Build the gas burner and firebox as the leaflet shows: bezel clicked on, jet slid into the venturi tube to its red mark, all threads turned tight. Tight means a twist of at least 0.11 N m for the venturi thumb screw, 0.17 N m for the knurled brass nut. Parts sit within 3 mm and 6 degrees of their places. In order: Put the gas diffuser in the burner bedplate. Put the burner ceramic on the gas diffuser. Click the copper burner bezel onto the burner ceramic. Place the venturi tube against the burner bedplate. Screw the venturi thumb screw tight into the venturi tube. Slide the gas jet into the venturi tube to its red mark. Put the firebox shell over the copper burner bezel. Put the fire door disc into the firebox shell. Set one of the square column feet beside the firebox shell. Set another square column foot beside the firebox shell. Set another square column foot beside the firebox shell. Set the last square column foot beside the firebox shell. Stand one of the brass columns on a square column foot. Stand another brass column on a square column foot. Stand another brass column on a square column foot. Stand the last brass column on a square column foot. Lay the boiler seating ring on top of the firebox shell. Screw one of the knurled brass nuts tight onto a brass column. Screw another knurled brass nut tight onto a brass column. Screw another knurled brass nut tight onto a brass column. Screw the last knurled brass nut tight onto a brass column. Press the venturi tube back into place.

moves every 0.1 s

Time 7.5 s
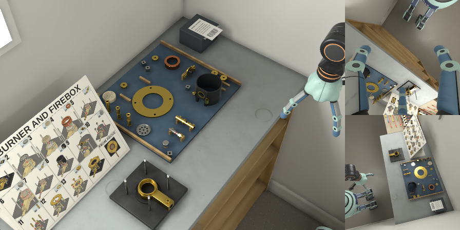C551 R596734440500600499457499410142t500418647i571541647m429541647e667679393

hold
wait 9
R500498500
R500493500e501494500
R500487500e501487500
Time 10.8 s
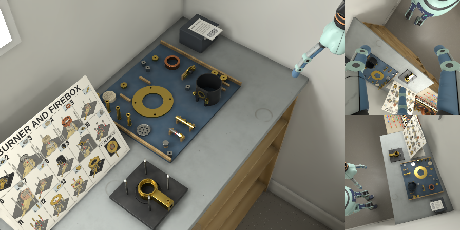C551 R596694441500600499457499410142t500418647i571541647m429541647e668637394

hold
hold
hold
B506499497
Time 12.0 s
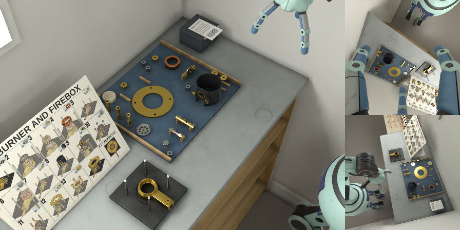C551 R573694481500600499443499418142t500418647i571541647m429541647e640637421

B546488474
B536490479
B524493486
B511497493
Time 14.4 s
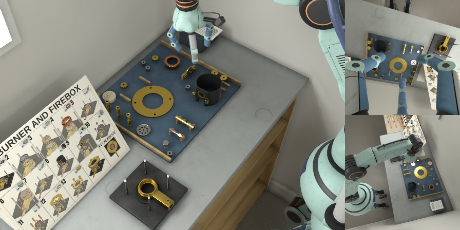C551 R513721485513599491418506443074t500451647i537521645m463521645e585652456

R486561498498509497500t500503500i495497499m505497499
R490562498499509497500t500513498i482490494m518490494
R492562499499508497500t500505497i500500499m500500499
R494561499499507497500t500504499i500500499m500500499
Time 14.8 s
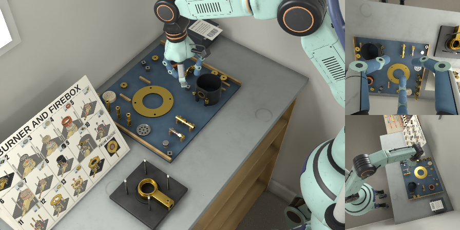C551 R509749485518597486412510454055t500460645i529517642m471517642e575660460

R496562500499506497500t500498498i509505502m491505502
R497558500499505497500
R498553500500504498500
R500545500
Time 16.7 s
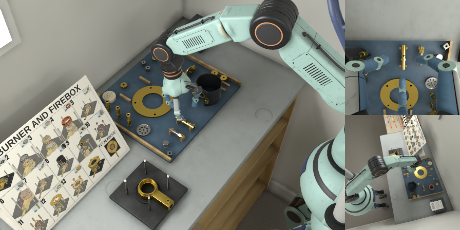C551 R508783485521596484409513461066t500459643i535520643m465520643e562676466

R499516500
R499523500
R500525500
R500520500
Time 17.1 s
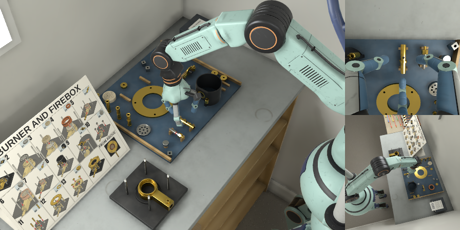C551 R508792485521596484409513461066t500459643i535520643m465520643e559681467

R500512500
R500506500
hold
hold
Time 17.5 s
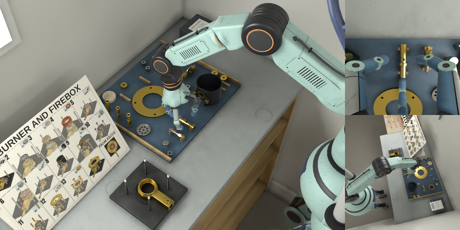C551 R508796485521596484409513461066t500459643i535520643m465520643e558683467

hold
R502500499
R504500498
R506499497
R507500496
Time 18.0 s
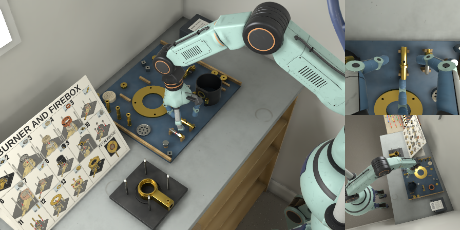C551 R509796484521596484409513461066t500459643i535520643m465520643e558682467

R508500496
R509500495
R512500494
R515500492500500500500
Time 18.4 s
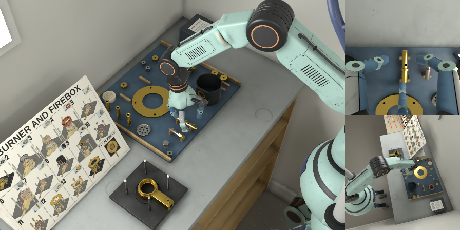C551 R513796482520597484409513461070t500459643i535520643m459524644e560678466

R519500490m506496499
R522501488m512491499
R523502487m519486499
R523502487m523484498
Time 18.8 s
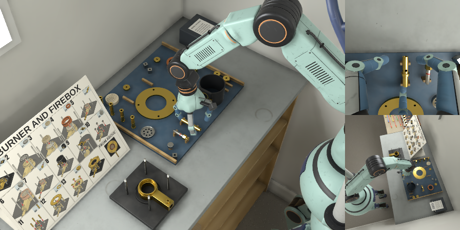C551 R519795479519597485409512461078t500459643i535520643m449531643e564673464

R523501488m525483497
R523501488m526482496
R523501488m526482495
R522500488m525484494
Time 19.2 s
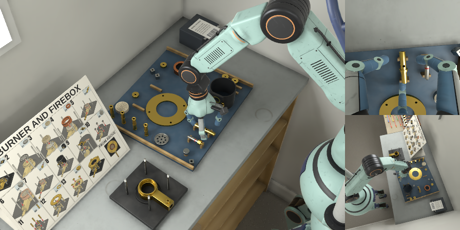C551 R529796474520597485409512461069t500459643i535520643m460523644e567668463

R522500488m523486494
R522500488
R521499488m518489494
R520499489m517490494
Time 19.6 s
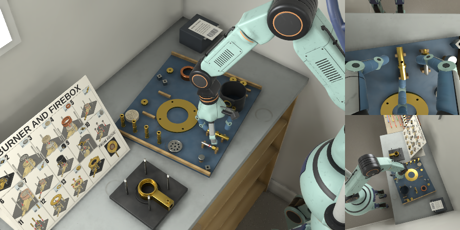C551 R536796469520597485409513461063t500459643i535520643m468518643e571664461

R519499490m514491495
R516501492m513491495
R512501494m512492495
R509500495m511492496
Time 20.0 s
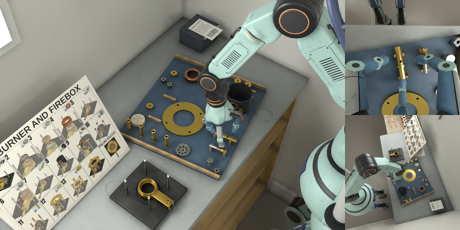C551 R542796467519597485409512461063t500459643i535520643m468519642e573662460

R505501498m511492496
R501501500m512492496
R499501502m511492497
R497501503
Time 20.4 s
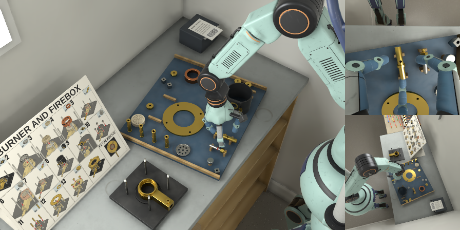C551 R541796467520597485409513461062t500459643i535520643m469518642e573662460

R498500503m508493498
R499500502m504495498
Rm502496499
Rm499498499
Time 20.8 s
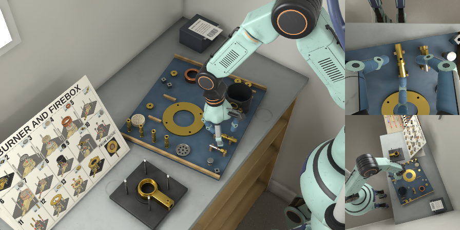C551 R541796468521597484409513461060t500459643i535520643m472516641e572663460

Rm497499500
Rm496499501
Rm495500501
Rm495501501
R500499500m496502501
R500492500m497503501
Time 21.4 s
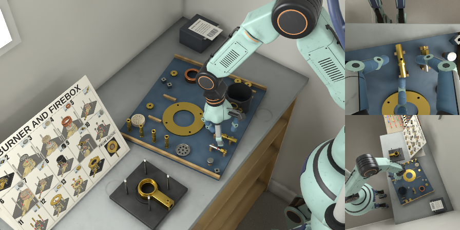C551 R541796468521597484409513461063t500459643i535520643m467517642e572663460

R501486500500497501500m498503501
R503486498500484506500
R506489496500469512500
R508493496502458515500
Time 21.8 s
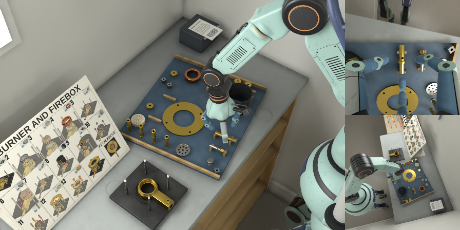C551 R542790467514598489420505440065t500459643i535520643m465520643e578657457

R510497496504452515500
R510499495507450514500
R509501495508452512500
R506508496507464508500
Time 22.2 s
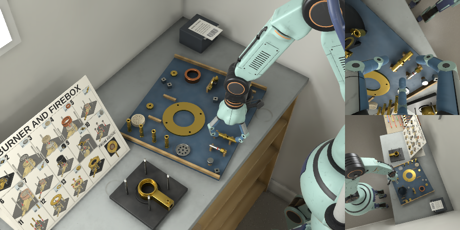C551 R546790466496600502481501402066t500459643i535520643m465520643e586651452

R504515497505478505500
R502515499503489503500
R501512499
R500506500500500500500
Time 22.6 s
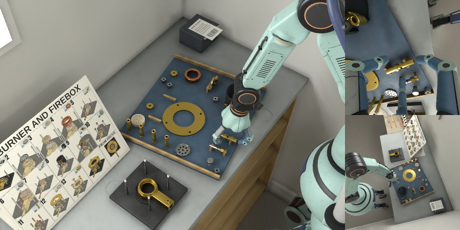C551 R546796465490599505502506400066t500459643i535520643m465520643e583653453

R500502500
hold
hold
R497500502
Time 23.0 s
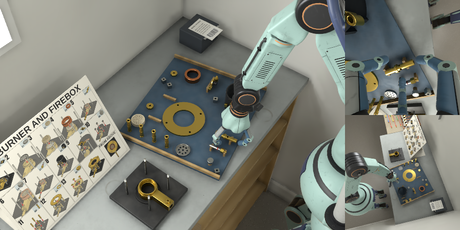C551 R546796465491599505502505400066t500459643i535520643m465520643e582653453

R495500503
R494500503
R495500503
R496500502
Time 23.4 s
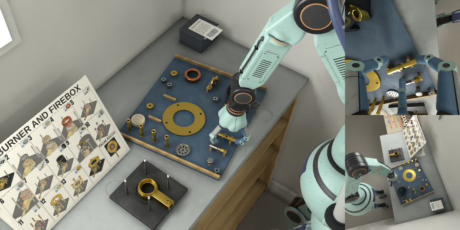C551 R544796467491599505502505400066t500459643i535520643m465520643e581654454

R498500501
R499500501
hold
R503500499
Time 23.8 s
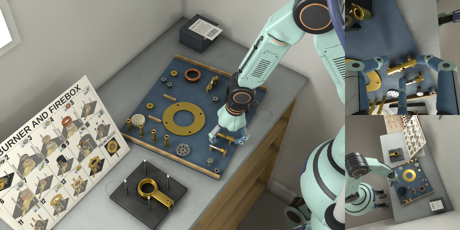C551 R544796467491599505502505400066t500459643i535520643m465520643e581654454

R505500497
hold
R501500499
hold
hold
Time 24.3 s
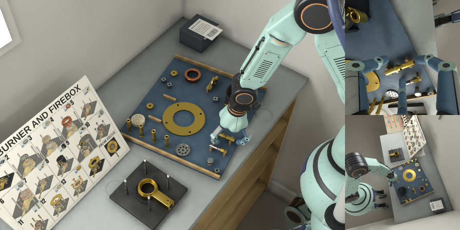C551 R545796466491599505502505400066t500459643i535520643m465520643e582653454

R500493500
R500485500
R501475500
R499468500500501500500t500503497i496498494m504498494
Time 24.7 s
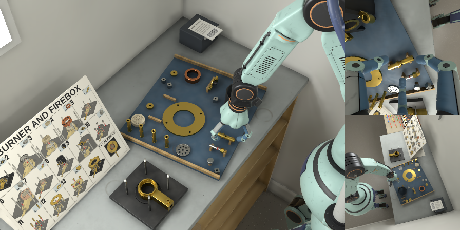C551 R545790466491599505502505400066t500459643i535520643m465520643e587650452

R491464497499504499500t500505494
R480465494498507498500t500506496i497498499m503499499
R464477491498513498500t500512496i487492496m513493496
R451490488497519497500t500501499i499500500m500500499
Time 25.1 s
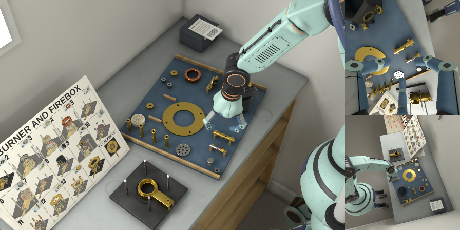C551 R536776464493600504490504401051t500467638i529517639m471517639e593646447

R445500486496522497500t500505501i490494495m510494495
R446504486497522497500t500493502i506504500m494503500
R455510488497518498500t500496499
R464516490498514499500i507504501m493504501
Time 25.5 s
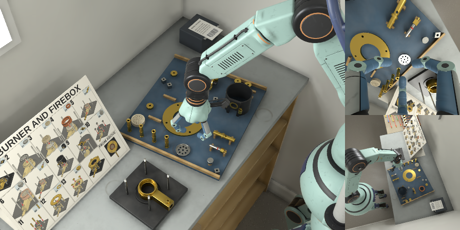C551 R514777458499600501460501408050t500465638i528516637m472516637e577655447

R478521494499509499500t500499499
R490523498499504500500
R498519500
R500512501
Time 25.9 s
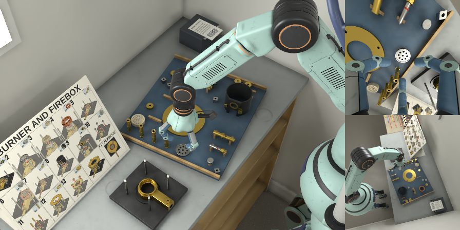C551 R508786456501600500452500412056t500464637i531518637m469518637e568662448

R501506500
R500502500
R500500500
hold
hold
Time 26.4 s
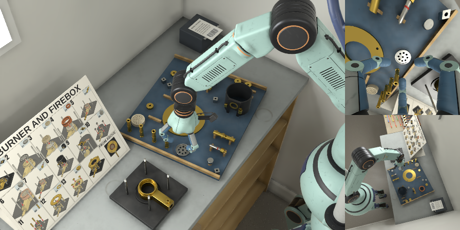C551 R508788456500600500452500412056t500464637i531518637m469518637e568663448

R501508500
R501516499
R501522499
R501524500
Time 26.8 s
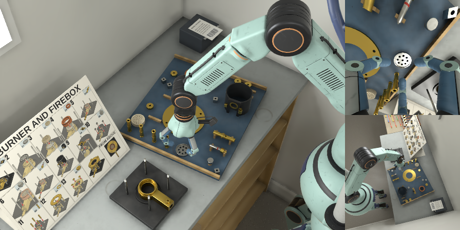C551 R508794456500600500452500412056t500464637i531518637m469518637e565666448

R500520500
R500513500
R500506500
Rt500502498i498498497m502499497
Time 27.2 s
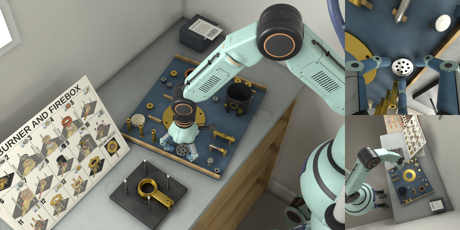C551 R508800456500600500452500412056t500464637i531518637m469518637e561670449

R500502500i498499499m502499499
R500503500t500505498i495497499m505497499
R500503500t500503497i497498497m504498497
R500503500
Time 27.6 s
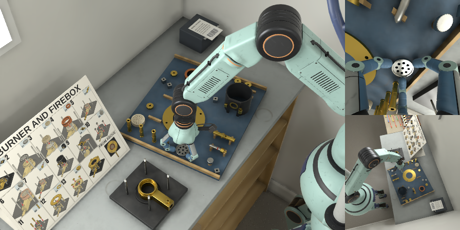C551 R508801456500600500452500412046t500469635i527515635m473515635e561670449

Rt500501498
Rt500499502i500500501m500500501
Rt500501502i498499501m502499501
Rt500501501i495498498m504497498
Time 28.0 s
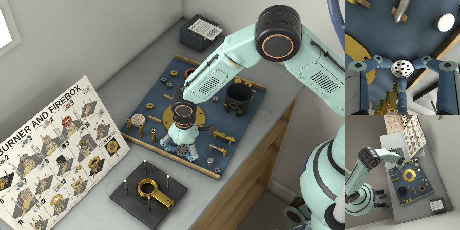C551 R508802456500600500452500412046t500468634i527515634m474515633e561670449

Rt500505496i494497496m506497496
Rt500508496i492495496m508496496
Rt500507497i495497498m505497498
Rt500505498
Ri495496498
hold
R500500500
R500497500
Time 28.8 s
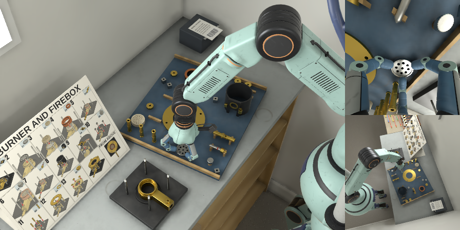C551 R508801456500600500452500412041t500471633i524514632m476514632e561670449

R500491500
R500483499t500506498i494495497m507496497
R500472499
R499462499t500507497i492495496m508495496
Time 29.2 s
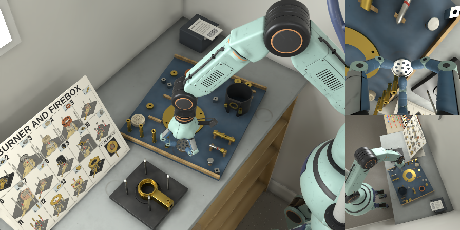C551 R508791456500600500452500412041t500471633i525514633m476514633e565666448

R497453496500498500500
R492449490500495500500t500508496i490494495m509494495
R482458476500492499500
R472470463500489499500
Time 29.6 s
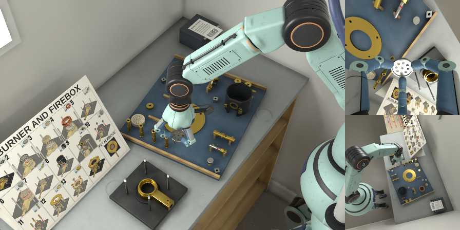C551 R502772448500600500461500408041t500471633i524514633m476514633e572658444

R465484456500488500500
R464495453500488500500
R464501453500488500500
R465505454499489500500
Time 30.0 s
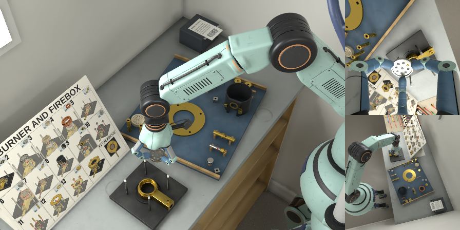C551 R486769428500600501478501402041t500471633i524514633m476514633e564665435

R472515462499491500500
R480525474500494501500
R489530486500497501500
R497529496
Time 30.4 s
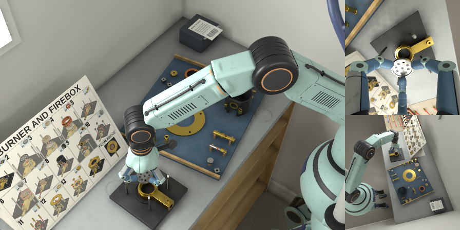C551 R479780418501600501486501401041t500471633i524514633m476514633e555676428

R500522500499500501500
R501514501
R501507501
hold
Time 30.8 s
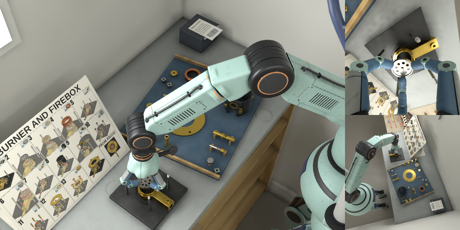C551 R479786418500600500486500401041t500471633i524514633m476514633e553679428

hold
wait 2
Ri490493495m511494495
hold
hold
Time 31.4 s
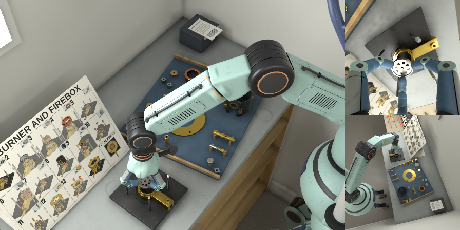C551 R479786418500600500486500401041t500471633i524514633m476514633e553679428

R501502499
R503505499499500499500
R504505499
R504504499500499499500
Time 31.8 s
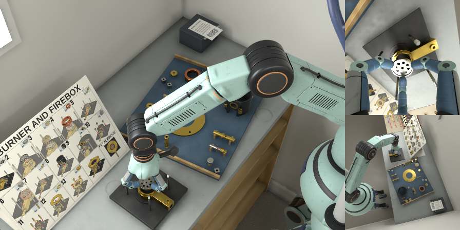C551 R480787418501600499486499401041t500471633i524514633m476514633e553679429

hold
hold
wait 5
R500501500
R500502500
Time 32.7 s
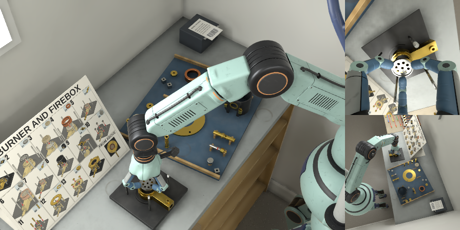C551 R481788417501600499487500401041t500471633i524514633m476514633e553679428

R500503500499501500500
R500504500
R500505500
R500505500
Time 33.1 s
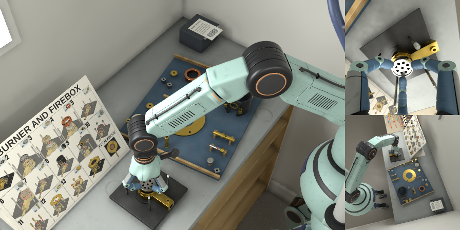C551 R481789417501600498486499401041t500471633i524514633m476514633e552680428

R500505500
R500506500
R500505500
R500499500
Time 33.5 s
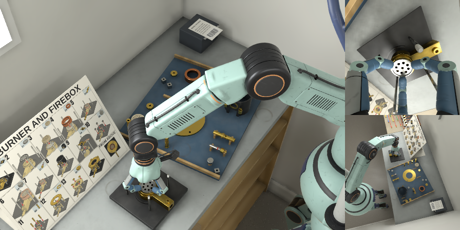C551 R481792417501600498486499401041t500471633i524514633m476514633e551681428

hold
hold
hold
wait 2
R500500499t500507497i489493493m511493493
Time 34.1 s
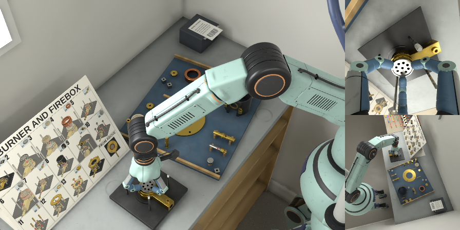C551 R481791417501600498486499401041t500471633i524514633m476514633e552681428

R500501499
R501501499
R501501500
hold
hold
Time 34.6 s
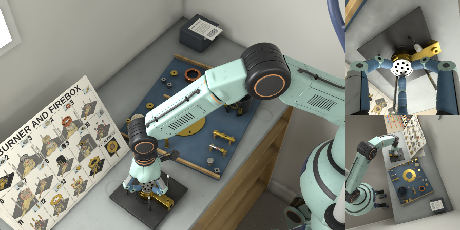C551 R481791417501600498486499401041t500470634i524514632m476513633e552681428

R500500501t500508497i490493495
R499500501
R499500500
R500500499
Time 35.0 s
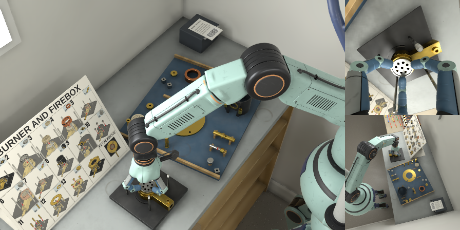C551 R481791417501600498486499401041t500470634i524513633m476513633e551681428

hold
hold
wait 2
R500502500
hold
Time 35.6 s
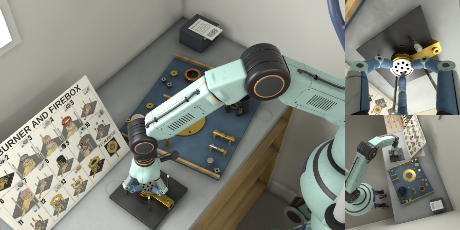C551 R481792417501600498486499401041t500470634i525513633m476514633e551681428

hold
R500500500
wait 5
Rt500505498i493496497m506497497
Rt500501500i499499500m501499500
Rt500498500i502501500m498501500
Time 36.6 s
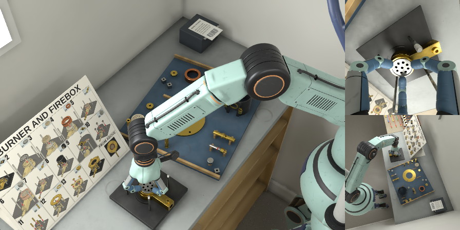C551 R481792417501600499486499401041t500470634i525513633m476514633e551681428

Rt500496500i504502500m496502500
Rt500494501i506503502m494503502
Rt500496501i504503502
hold
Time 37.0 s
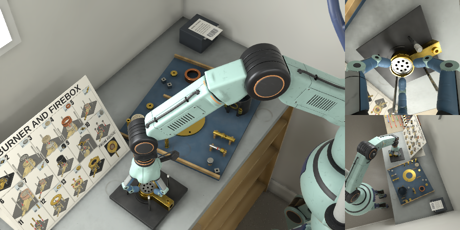C551 R481792417501600498486499401053t500465635i530517635m470516635e551681428

hold
Rt500501500
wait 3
R500492500
R500482500
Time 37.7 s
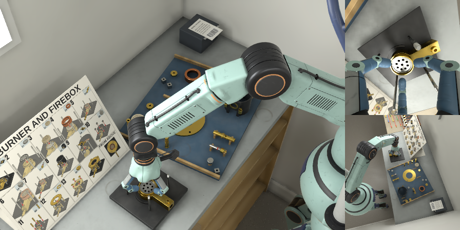C551 R481789417501600498486499401052t500466635i530517635m470517635e552680428

R501470500
R500461503t500498503i502502504m498502504
R498458515500501500500
R495462530500502500500i502501502
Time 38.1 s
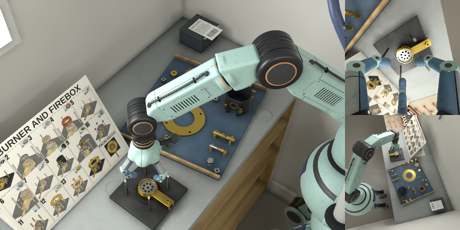C551 R480773421501600498485499401057t500464637i532519638m468518638e557673430

R492474545500503500500
R491486557501504500500
R491495562501504500500
R491498562501504500500
